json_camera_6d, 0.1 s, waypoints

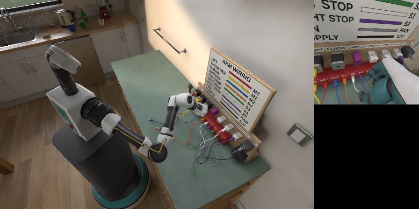R 270 49 1078, 9 36 93, 97 16 -16, 15, tips 14 26 124, 15 68 125, 6 43 74, -10 40 66, -22 39 60. Base. Camera 1039, -6 -69 -72
{"arm": {"position": [0.270, 0.049, 1.078], "rotation": [0.208, -0.917, 0.341, 0.974, 0.162, -0.157], "gripper": 0.015, "thumb": [0.014, 0.026, 0.124], "index": [0.015, 0.068, 0.125], "middle": [0.006, 0.043, 0.074], "ring": [-0.010, 0.040, 0.066], "little": [-0.022, 0.039, 0.060]}, "base": [0.000, 0.000, 0.000]}

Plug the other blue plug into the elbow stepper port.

{"arm": {"position": [0.184, 0.043, 1.135], "rotation": [-0.224, -0.910, 0.350, 0.962, -0.148, 0.231], "gripper": 0.015, "thumb": [0.014, 0.026, 0.124], "index": [0.015, 0.068, 0.125], "middle": [0.006, 0.043, 0.074], "ring": [-0.010, 0.041, 0.065], "little": [-0.022, 0.039, 0.060]}, "base": [0.000, 0.000, 0.000]}
